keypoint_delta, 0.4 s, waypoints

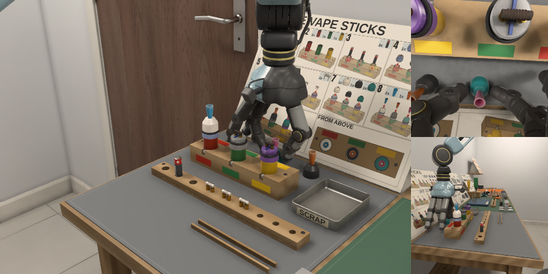R 129 414 849, 0 100 1, -70 -1 72, 33, tips 0 -29 176, 30 97 176, 0 27 178, -30 103 174. Camera 448, -1 42 91, 100 3 0

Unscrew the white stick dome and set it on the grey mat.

R486443500492499484509499517t500496500i500526483m500504500r500519486
